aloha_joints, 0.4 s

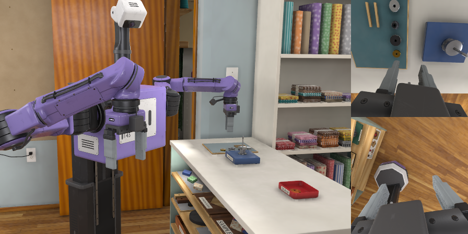R joints 92 77 114 113 39 151 156, 414 -355 232, 0 0 -100, 0 -100 0, 94. L joints 79 140 103 118 -44 -111 54, 171 603 131, 0 0 -100, 63 -77 0, 43. Torso joints 718. Base. Camera 1087 -1041 506, -59 79 -17, 80 61 1
[1.378, 2.450, 1.790, 2.057, -0.769, -1.929, 0.935, 0.46, 1.606, 1.348, 1.998, 1.979, 0.683, 2.634, 2.726, 1.00, 0.718, 0.000, 0.000, 0.000]

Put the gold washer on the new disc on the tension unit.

[1.489, 2.519, 1.531, 2.026, -1.003, -1.763, 0.890, 0.42, 1.611, 1.346, 1.995, 1.976, 0.679, 2.639, 2.721, 1.00, 0.717, 0.000, 0.000, 0.000]
